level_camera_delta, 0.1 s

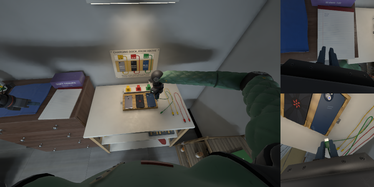R 143 674 518, 11 99 -12, 69 1 73, 15. L -666 543 363, 8 88 47, 99 -1 -16, 13. Base. Head -6 50. Camera 1610, 0 77 64, 100 0 0

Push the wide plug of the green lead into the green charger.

R497491517491529492491 L500500500 B500500500
